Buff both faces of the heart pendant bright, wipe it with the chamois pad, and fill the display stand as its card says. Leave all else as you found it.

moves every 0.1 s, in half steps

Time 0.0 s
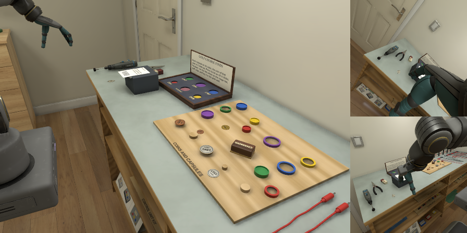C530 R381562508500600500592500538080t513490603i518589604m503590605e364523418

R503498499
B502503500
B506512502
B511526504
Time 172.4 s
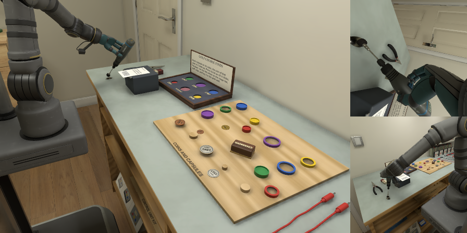C530 R440578531576560476531499595029t513518604i518560605m504560605e390508449

R501510498
R501506498497500496500
R500502500498500492500t501523493i499486496
R500500500496500486500t501522493
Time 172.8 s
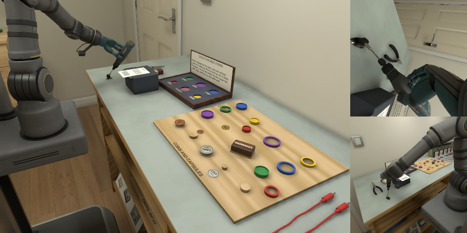C530 R440580530576559475532500595029t513518605i518560605m503560605e389509450

R500500500496500486500
R499500497497500489500
Rt501524493i499485496
R498498495t501525492i499484495m501491497
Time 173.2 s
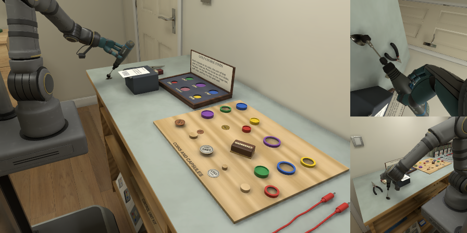C530 R440580530580554474532499595029t513518604i518560605m503560605e389509452

hold
hold
Rt501526492
Ri500483495
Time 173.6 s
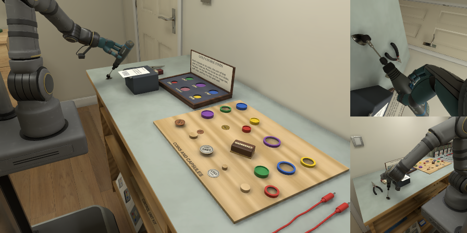C530 R440580530580553474532499595029t513518604i517560605m504560605e389509452

R503498499498500499500
R504498502
hold
R505498503
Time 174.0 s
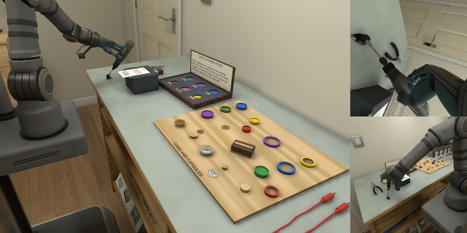C530 R440580530580553473532500595029t513518604i518560605m504560605e389509452

hold
R506498501
hold
hold
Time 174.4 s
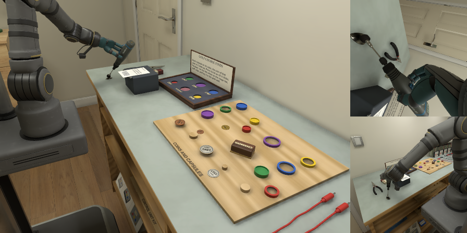C530 R440580531580553473532500595029t513518604i518560605m504560605e389509452

hold
Ri499484496
R499498497
hold
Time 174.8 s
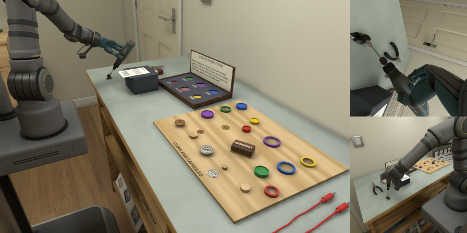C530 R440580531580553473532500595029t513518604i518560605m504560605e389509452

R497498496
Rt500525493
hold
hold
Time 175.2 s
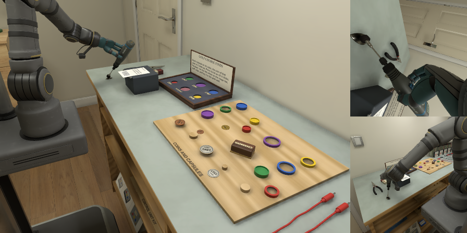C530 R440580531580553473532500595029t513518604i517560605m504560605e389509452

Rt501524493i500485496
hold
Rt501522493i500486496m500492497
Ri499487496
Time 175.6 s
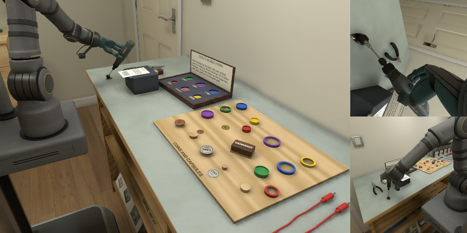C530 R440580531580553473532500595029t512518605i518560605m504560605e389509452

Rt501522494
R501498498501500498500t502524493i499486496m500491497
Rt502527491i499484495
R499500497t502528491i499483495m500490496
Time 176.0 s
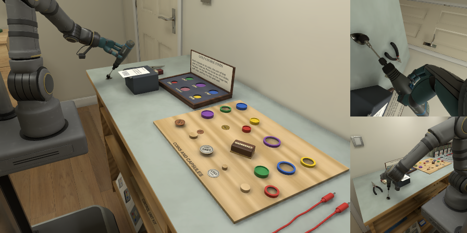C530 R440580531581553473532500595029t513518604i518560605m504560605e389509452

hold
R499500497
R499498497
hold
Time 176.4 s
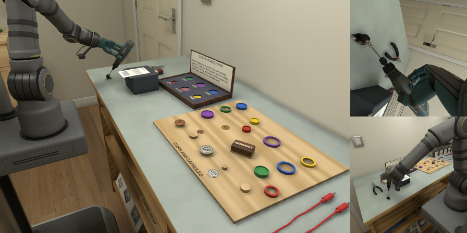C530 R440580530581552473532499595029t513518604i517560605m504560605e389509452

hold
hold
R503498499
R504498500
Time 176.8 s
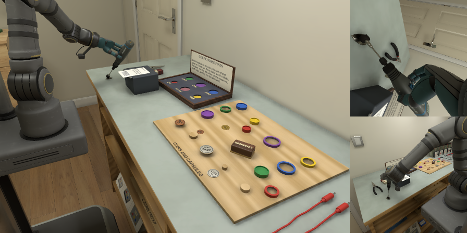C530 R439580530581552473532499595029t513518604i517560605m504560605e389509452

R506498501
R506498501
R506498501
hold
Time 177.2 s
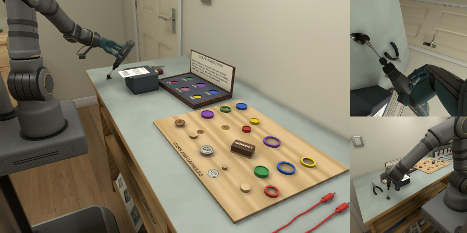C530 R440580531581552473532499595029t513518604i517560605m504560605e389509452

R504498502
hold
hold
R501498498
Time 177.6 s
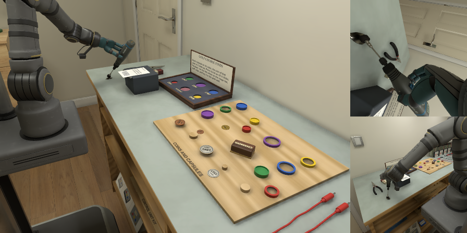C530 R440580531581552473532499595029t513518604i517560605m504560605e389509453

R500498496
R498498495
hold
R497500496498500499500
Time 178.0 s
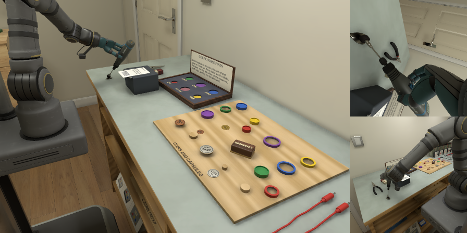C530 R440580531581552473532499595029t513518604i517560605m504560605e389509452

R497500496
hold
R499498497
hold
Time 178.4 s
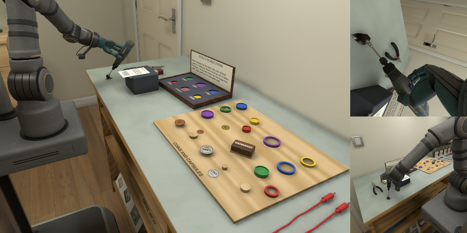C530 R440580530581552473532500595029t513518604i517560605m504560605e389509452

hold
hold
R503498499
R504498500
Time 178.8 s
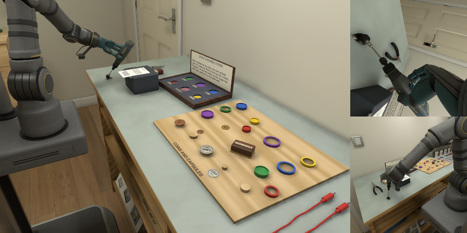C530 R440580530581552473532500595029t513518604i517560605m504560605e389509452

hold
R506498501501500498500
R505498503
hold
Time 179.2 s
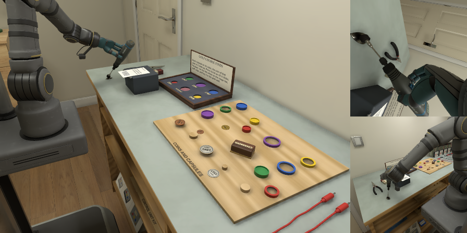C530 R440580531581552473532500595029t513518604i517560605m504560605e389509453

hold
hold
hold
hold
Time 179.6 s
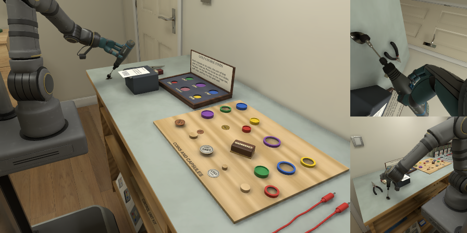C530 R440580531581551473532499595029t513518604i517560605m504560605e389509453

R499498497
hold
R498498495
R498500495
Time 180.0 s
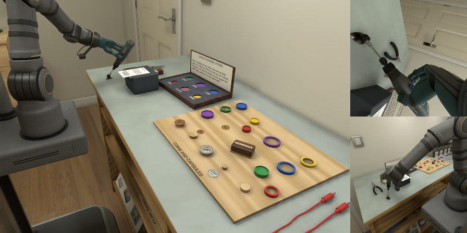C530 R440580531581551473532499595029t513518604i517560605m504560605e389509453

R498500495
hold
R499498497
hold
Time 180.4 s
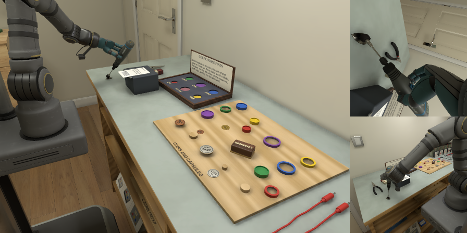C530 R440580530581551473532499595029t513518604i517560605m504560605e389509452

hold
hold
R503498499
R504498500
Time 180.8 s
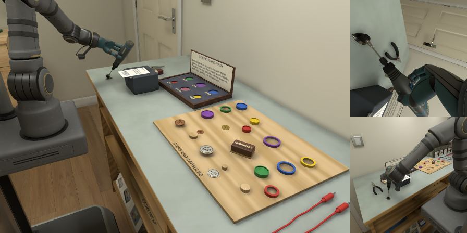C530 R439580530581552473532499595029t513518604i517560605m504560605e389509452

R506498501498500499500
R505498503
R505498503
hold
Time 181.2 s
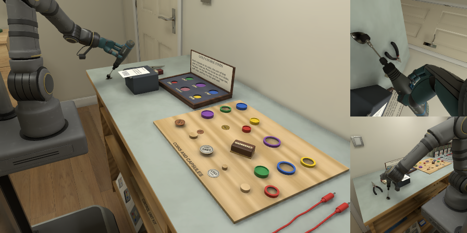C530 R440580531582551473532500595029t513518604i517560605m504560605e389509453

hold
hold
hold
hold
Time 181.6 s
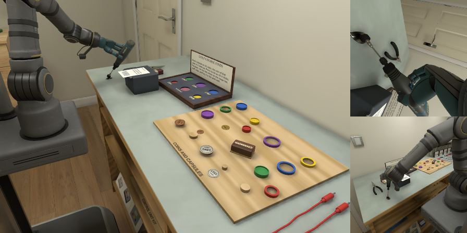C530 R440580531582551473532500595029t513518604i517560605m504560605e389509453

hold
R500498496
hold
hold
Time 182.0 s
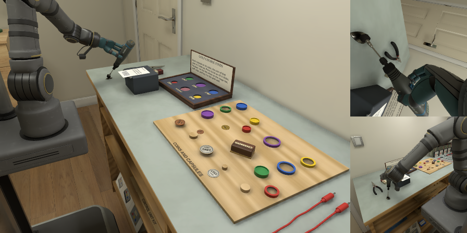C530 R440580531582551473532500595029t513518604i517560605m504560605e389509453

R499500497
hold
hold
hold
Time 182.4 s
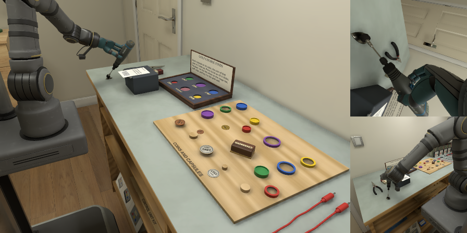C530 R440580530582551473532500595029t513518604i517560605m504560605e389509453

hold
hold
hold
R501498498501500498500
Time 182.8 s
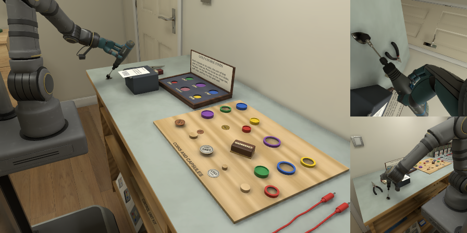C530 R440580530582551473532500595029t513518604i517560605m504560605e389509453

R499498497
hold
R499498497
hold
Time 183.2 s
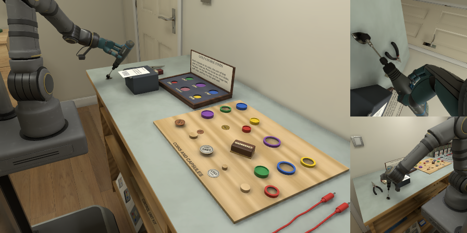C530 R440580530582551473532500595029t513518604i517560605m504560605e389509453

hold
hold
hold
R503498499
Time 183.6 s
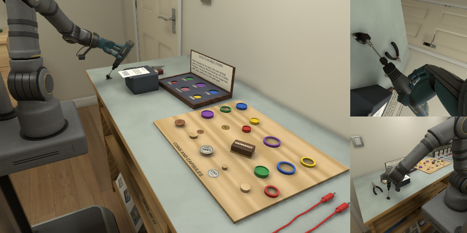C530 R440580530582551473532500595029t513518604i517560605m504560605e389509453

R504498500
R506498501
R506498501
R505498503
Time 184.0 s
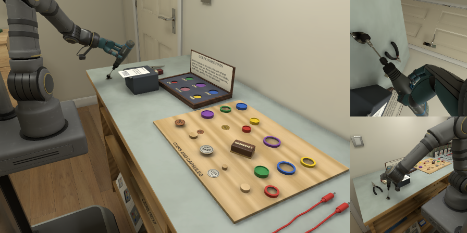C530 R440580531582551473532500595029t513518604i517560605m504560605e389509453

hold
hold
hold
hold
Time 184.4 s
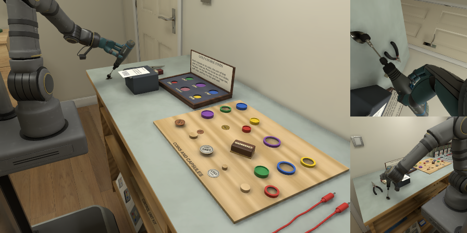C530 R440580531582551473532500595029t513518604i517560605m504560605e389510453

R501498498t503527491i500484496m499491497
R500498496
R498498495
R498498495498500499500
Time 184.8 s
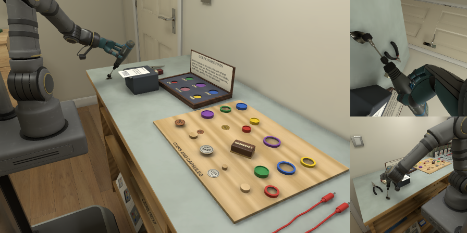C530 R440580531582551473532499595029t514518604i518560605m502560605e389509453

R497500496t501526492
R497500496
hold
Rt500524492i500485495
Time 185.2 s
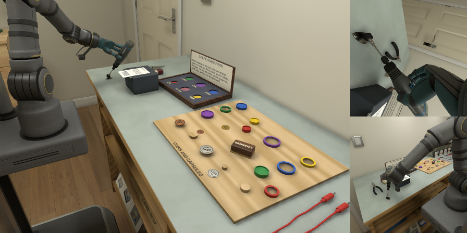C530 R440580530582550473532500595029t514518604i518560605m502560605e389509453

Rt500524493i500485496m501492497
hold
R503498499t500525492i499485496m501491497
R504498500
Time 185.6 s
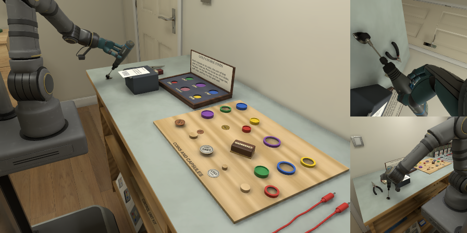C530 R439580530582550472532500595029t513518604i519560605m503561605e389509453

hold
R504498500
R503498499501500498500
hold
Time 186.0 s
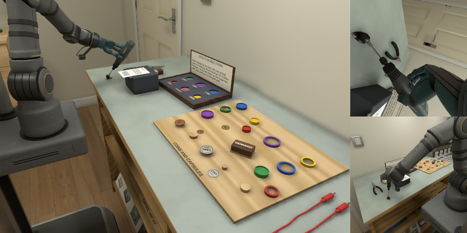C530 R440580530582550472532500595029t513518604i519560605m503561605e389509453

hold
hold
hold
hold
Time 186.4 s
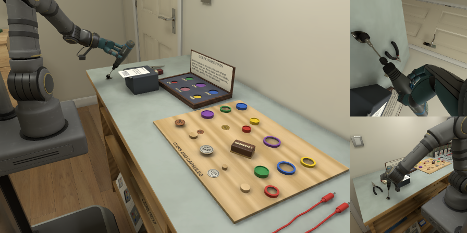C530 R440580530582550473532500595029t513518604i519560605m503561605e389510453

hold
R503486499504500514500
R503474499507500524500
R504472497509500525500t502525492
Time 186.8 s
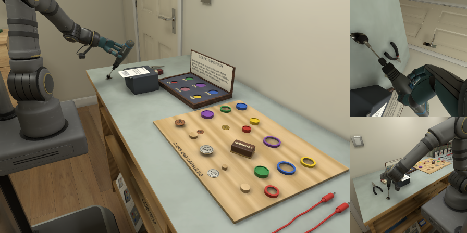C530 R440579531580554473532500595029t513518604i519560605m503561605e389509451

hold
hold
hold
hold
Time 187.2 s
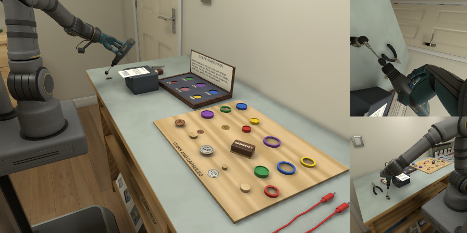C530 R440577530576560475532500595029t513518604i519560605m503561605e390508448

hold
hold
hold
hold
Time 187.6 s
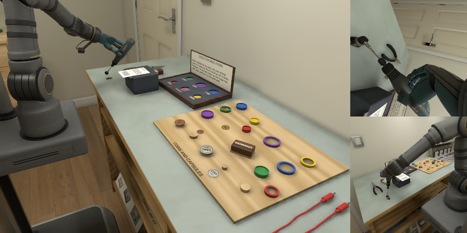C530 R440577530576560475532500595029t513518604i519560605m503561605e390508448

R498490512499492511500
R495482527498482524500
R491480543498474533500
R489484553498468538500
